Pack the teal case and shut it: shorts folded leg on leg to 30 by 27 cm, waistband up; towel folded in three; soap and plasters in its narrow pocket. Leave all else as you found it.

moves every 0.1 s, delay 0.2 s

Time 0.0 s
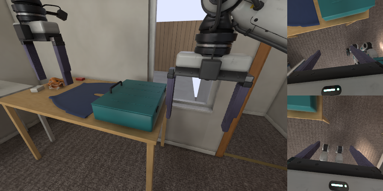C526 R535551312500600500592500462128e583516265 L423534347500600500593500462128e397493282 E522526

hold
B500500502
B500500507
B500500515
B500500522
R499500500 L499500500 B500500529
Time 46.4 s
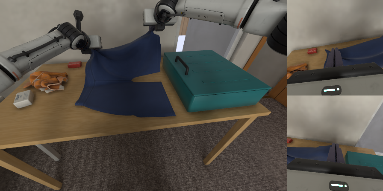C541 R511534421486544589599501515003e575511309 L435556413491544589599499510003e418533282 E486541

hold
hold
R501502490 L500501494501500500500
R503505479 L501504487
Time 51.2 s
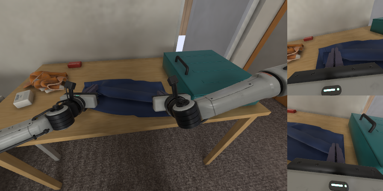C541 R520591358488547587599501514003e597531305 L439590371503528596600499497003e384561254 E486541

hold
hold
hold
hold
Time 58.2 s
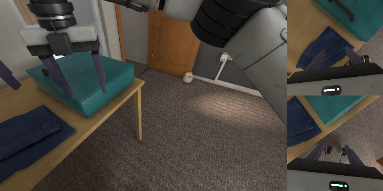C541 R459555316500600501597500524085e531504302 L389555320498600510597500524085e378518246 E486541

B547500501
B555500501
B560500500
B562500500
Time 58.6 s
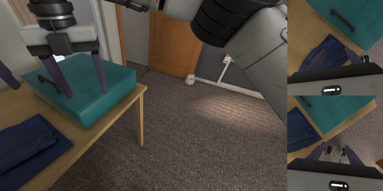C541 R459555316500600501597500524085e532504299 L389555320498600510597500524085e378518244 E486541

B561500500
B558500500
B552500500
B544500501
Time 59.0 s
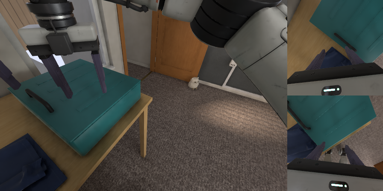C541 R459556316500600500597500524085e532504298 L389555320498600509597500524085e378518243 E486541

L500499499 B534500501
B523500500
B510500500
B501500505
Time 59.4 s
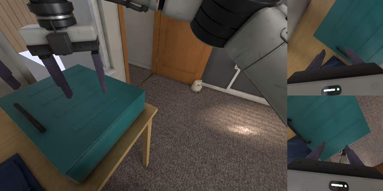C542 R459556316500600500597500524085e531504300 L389556320498600509597500524085e378518245 E486541

B499500514
B500500526
L499501500 B500500537
R499500500 B500500547
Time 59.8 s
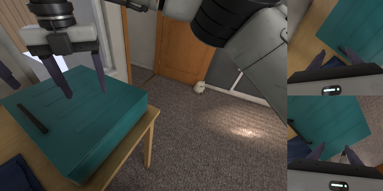C541 R459555316500600500597500524085e532504302 L389555320498600509597500524085e378518248 E486541

B500500556
R499500499 L499500499 B501500564
B501500570
B500500573
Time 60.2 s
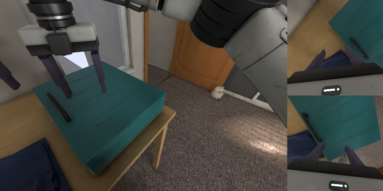C541 R459556316500600500597500524085e533504301 L389555320498600509597500524085e378518249 E486541

B500500575
B500500576
B500500574
B500500570
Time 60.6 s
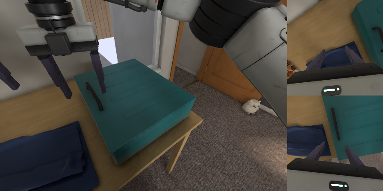C541 R459555316500600500597500524085e533504301 L389555320498600510597500524085e378518250 E486541

B500500565
B500500558
B500500549
B500500540
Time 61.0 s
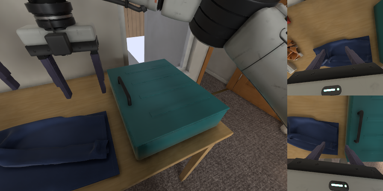C541 R459556316500600500597500524085e533504301 L389555320498600510597499524085e378518249 E486541

R501500501 L501500501 B500500529
B500500518
R501500501 L501500502
L501500501
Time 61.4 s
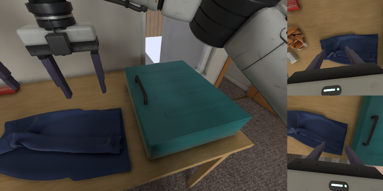C541 R459555316500600500597500524085e531504301 L389555320498600510597499524085e377518247 E486541

hold
hold
hold
E511503
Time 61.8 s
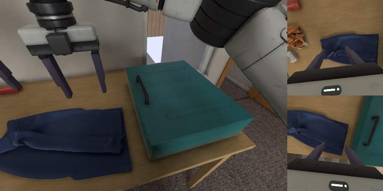C541 R459555316500600500597500524085e531504302 L389555320498600509597500524085e377518246 E486541

E535510
E565519
E586525
E586525
E564519
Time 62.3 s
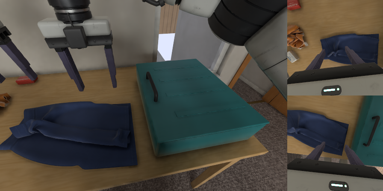C543 R470555321500600500599500512085e540503298 L402555334499600510599500512085e381517262 E493543

hold
hold
hold
hold
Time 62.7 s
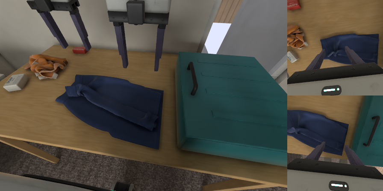C549 R499553327500600500598500481085e559501283 L438553360502600509598500481085e396515298 E510549

hold
hold
R500502500 L500502500
R500511501500499500500 L501511499499499500500
R500523501500497500497 L502523498498497500500
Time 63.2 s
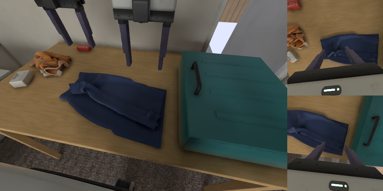C549 R501553327500600500598500480085e560501282 L440553361502600509598500480085e397515299 E511549

R499534501500496500500 L502534498498496500500
R499540502500496500500 L502541497497496500503
R500543502500495500500 L502543497497495501500
R500544501500495500500 L502543497497495501504
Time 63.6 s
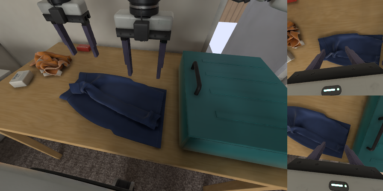C549 R501564327501600500599500484082e562505284 L441564360502600507599499484085e396519299 E511549

R499544500500495500500 L502543497497496500500e497513500
R500543500500495500500 L501543497497496500500
R500543500 L500543497497496500500
R500541500500498500500 L500541497498497500500
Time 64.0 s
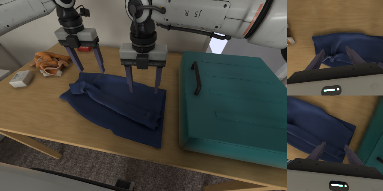C549 R501584327501600500600499492082e564515287 L442584359500600502600500491089e395527300 E511549

R500532499 L500531498
R500520498 L500520499
R500510499 L499510499
hold
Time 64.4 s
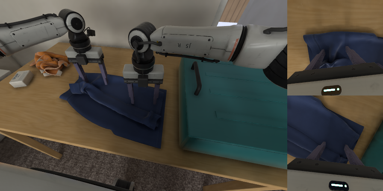C549 R501600327501600500600499495082e564523289 L442600357500600499600500495089e394533300 E511549

L500500500
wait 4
L500499499
hold
L500500500
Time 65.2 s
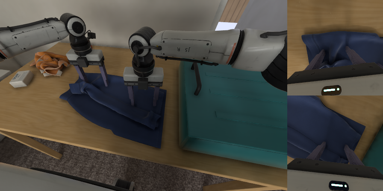C549 R501602327501600500600499495082e564525289 L442601357500600499600500495089e394534300 E511549

hold
hold
R497500494 L497500494
R494500488 L494500487
R493500485 L493500485
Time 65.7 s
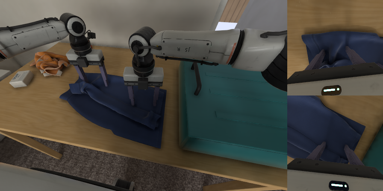C549 R500602327501600500600499495082e564525289 L442601357500600499600500495089e394534300 E511549

R493500485 L493500486
R493500486e499495499 L493500486
R492500486e499496499 L493500486e489497490
R492500485e497498500 L493499486
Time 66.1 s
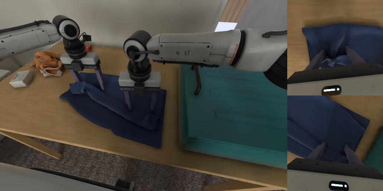C549 R497602320501600500600499495082e565524289 L439601351500600500600500495089e389535296 E511549

R493500486e497498500 L493499486
R493500486e497498500 L493500486
R493501485e497499500 L493500486
R493500486e497499500 L493500486
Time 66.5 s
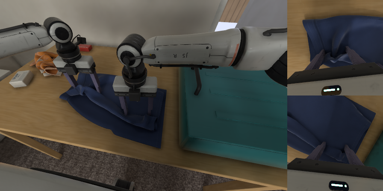C549 R494602314501600500600499495082e564522289 L435601344500600500600500495089e384534291 E511549

R494500487e497498500 L493500487
R496500492 L496500492
hold
hold
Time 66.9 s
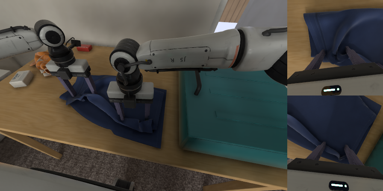C549 R491602308501600501600499495082e562521289 L432601338500600500600500495089e379534286 E511549

L500500500
hold
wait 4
R498500493 L497500494
R496500488 L495500488
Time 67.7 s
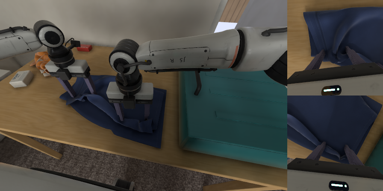C549 R491602308501600500600499495082e562521289 L432601338500600499600500495089e379534286 E511549

R495500486 L494499486
R495500486 L494499486
R495500486 L494500486
R495499486 L494500486
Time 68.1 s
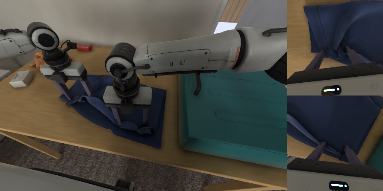C549 R489602303501600500600499495082e562521289 L430601333500600500600500495089e376534282 E511549

R495499486 L495500486
R495500486 L495499485
R496500487500500500497 L494499486
R496500488 L494500487
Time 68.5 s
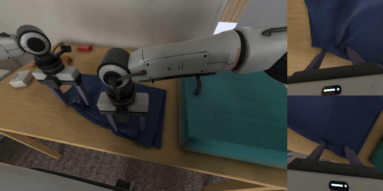C549 R487601297501600500600499495082e560520289 L428601327500600500600500495089e373534277 E511549

R497500492 L497500492
hold
hold
hold
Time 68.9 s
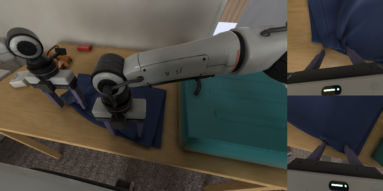C549 R486601293501600501600499495079e559519289 L426601323500600500600500495089e370535272 E511549

hold
hold
R499489498 L498495498
R498477496 L497488497
R499468496501500500500 L497482496
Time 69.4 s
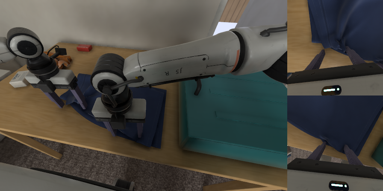C549 R485601293501600500600499495079e559519289 L426600323500600499600500495089e370534272 E511549

R501463499503501500494 L498480496
R506460505506502499500 L499479498501501500500
R513460510509503499489e511471489 L500479500502501500500
R520461515510503499500e518471487 L500479501502501500500
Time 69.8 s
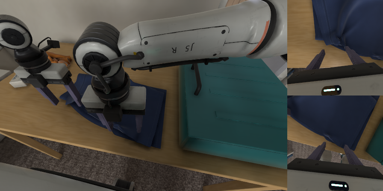C549 R486586292501600504600500494079e560512287 L425592321500600500600500495089e370533271 E511549

R525463518510502499494 L501479502502501500500
R528468520510502499500 L502479503502502500500
R530474521510503499497 L503479504503502500500
R531482520511503498500 L504480505503502499500
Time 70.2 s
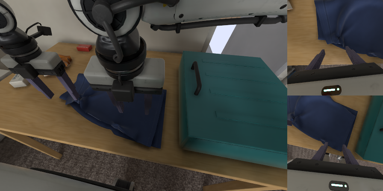C549 R495569299502598519599500490062e567500282 L425583322501600504600500493089e370532271 E511549

R530489519512502498500 L504480506502502499500
R531493519512502498500 L504480507502501500500
R533495519512502498496 L505479507503501500500
R535495519512502497500 L507479508503502500500e505491508
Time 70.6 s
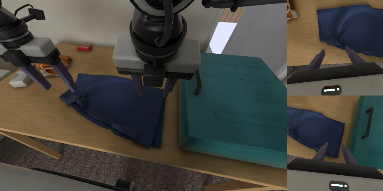C549 R509561308505593536599500486059e579496276 L426573324502600508599499490089e371530272 E511549

R537495520512502497500 L507480510503502500500e507490510
R539496520512502498500 L508480512503501500500e508492512
R540496520513501498496 L509480512503501500500e509493513
R542496520513501497500 L509481513502502500500e509491512
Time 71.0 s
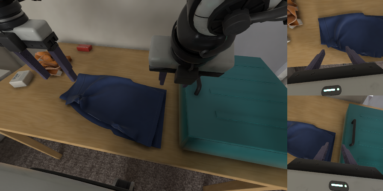C549 R525559316509585552599500483055e591495271 L429564328502599512599499487089e373527276 E511549

R542496519512502498500 L509481514503502500500
R533497515509502499500 L508485511
R522499510506501498500 L506491507
R510500505 L502496504501500499500
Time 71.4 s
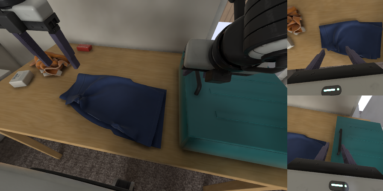C549 R543557325513573567598500481051e605499262 L434555334503599516599500485089e377523282 E511549

R503500502
L500500500
hold
hold
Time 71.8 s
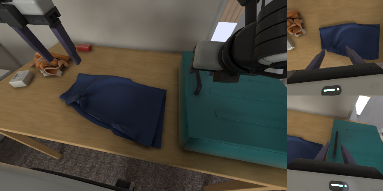C549 R547557327514570570598499481051e609501260 L435554335503599517599499485089e379522284 E511549

hold
hold
R500500499
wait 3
R501505506
R503510512
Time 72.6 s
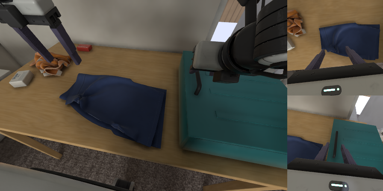C549 R547557326514570570598499481051e609501260 L435554335503599517599499485089e379522284 E511549

R505516516e501507504
R506520517
R505522518
R504522516
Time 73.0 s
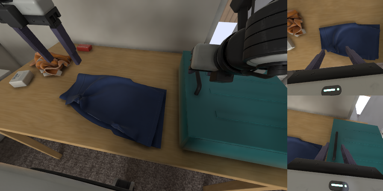C549 R548562331514571569598499481051e609503261 L435554335503599517599499485089e379522284 E511549

R503518511
R501512507
R501506503
hold
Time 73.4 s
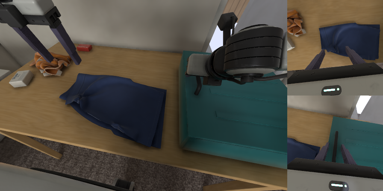C549 R550571337514571569598499481051e609508264 L435554335503599517599499485089e379522284 E511549

hold
R500499500500500500493
hold
hold
R500500500500500500493
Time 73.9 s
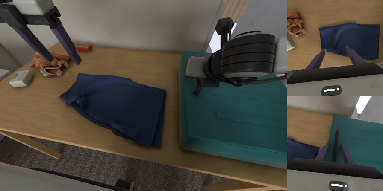C549 R550572338514571569598499481051e609509265 L435554335503599517599499485089e379522284 E511549

hold
R500500500500500500493
hold
R500500500500500500493
